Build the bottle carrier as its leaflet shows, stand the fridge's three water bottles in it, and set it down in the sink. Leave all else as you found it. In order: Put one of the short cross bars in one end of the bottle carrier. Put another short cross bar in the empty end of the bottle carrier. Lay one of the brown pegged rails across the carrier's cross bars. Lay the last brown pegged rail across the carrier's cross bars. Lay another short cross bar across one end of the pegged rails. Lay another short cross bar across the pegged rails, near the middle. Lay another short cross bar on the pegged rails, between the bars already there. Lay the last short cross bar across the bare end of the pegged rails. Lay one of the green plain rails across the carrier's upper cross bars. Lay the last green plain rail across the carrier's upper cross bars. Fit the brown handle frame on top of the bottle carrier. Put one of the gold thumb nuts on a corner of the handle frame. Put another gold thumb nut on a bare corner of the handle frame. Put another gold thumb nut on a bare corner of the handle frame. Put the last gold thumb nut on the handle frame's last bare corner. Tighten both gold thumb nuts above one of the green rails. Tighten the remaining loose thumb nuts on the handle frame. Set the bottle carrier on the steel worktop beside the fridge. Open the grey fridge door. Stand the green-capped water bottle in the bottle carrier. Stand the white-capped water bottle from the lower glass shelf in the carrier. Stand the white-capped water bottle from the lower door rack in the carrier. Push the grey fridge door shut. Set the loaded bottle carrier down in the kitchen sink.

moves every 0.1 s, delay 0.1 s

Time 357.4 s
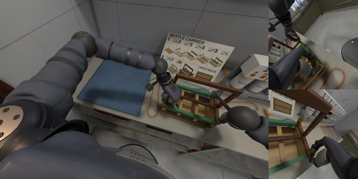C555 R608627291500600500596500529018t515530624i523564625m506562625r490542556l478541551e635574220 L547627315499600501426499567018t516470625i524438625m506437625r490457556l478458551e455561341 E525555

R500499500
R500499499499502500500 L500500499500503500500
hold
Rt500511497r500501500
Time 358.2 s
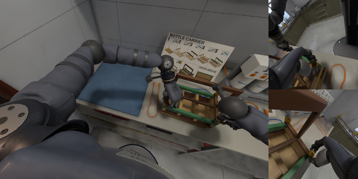C555 R608627291500600499600500504018t515530624i524564625m506562625r490543556l478541551e632578227 L547627315500600500447500585018t515471625i524438626m506437625r490457556l478458551e460565340 E525555

R500499501500486500500t500497500i500503500m500503500 L500500501500485500500t500503500i500497500m500497500
R500499501500476500500t500496500i500504500m500504500 L500500500501475500500t500504500i500496500m500496500
R500500500500467501500i500503500e509481469 L500500500501466500500t500504500i499494500m500496500r500501502l500501503e481480503
R500500499500463501500i499500500m500502500 L499499500500463499500r500502506
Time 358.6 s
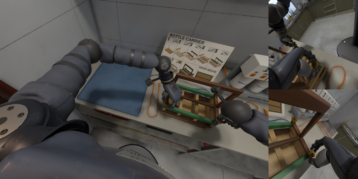C555 R608627291500600499597500525026t515526624i524568625m506565626r490542556l478541551e634575222 L547627315499600500430499571025t515474625i524434625m506433625r490457556l478458551e456564341 E525555

R500499498501465500500i500499500m500503500r500500503l500500503 L499499499500465499500t500501500r500501504l501502506e490476502
R500500499501468500500i500500501r500499504l500499503 L500500499500468500500r500503504e498479501
R500500500500470500500r500499507l501498506 L500500499500469500500r500502504l500500503
R501501500500469501500i500501500r500499505l500499504 L500500499500467500500i500501500l500500502
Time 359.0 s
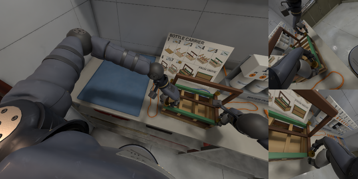C555 R608627291501600499573500569029t515525624i523568625m506569626r490542559l478541553e636568208 L547628316499600501404499528031t515477625i523430626m506431625r490459561l479461557e451555342 E525555

R500501499500465501500r500499505l500500503 L500501500500464500500t500499500
R500500499500463501500r500500502l500500502 L501499501500461499500r500499501e505524498
R500500499500463501500r500500502 L501499501500461499500r500499501l501500501
R501500500500464501500 L501499501501463499500r500499501
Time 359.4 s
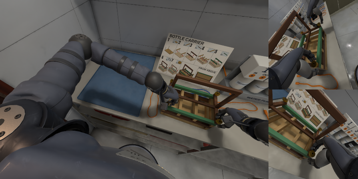C555 R608628291500600499531501595030t515525624i524569625m506569626r490540565l478540558e636561197 L547628315499600500403499478030t515476625i523431626m506431625r490461565l478461559e451561341 E525555

R501499501500465500500l501500501 L501499500501464500500r500500501e523516497
R501500500500466500500 L500500500500464500500
R501500500500465500500 L500500500500464500500
R500500500500465501500 L500501500500464501500e533515492
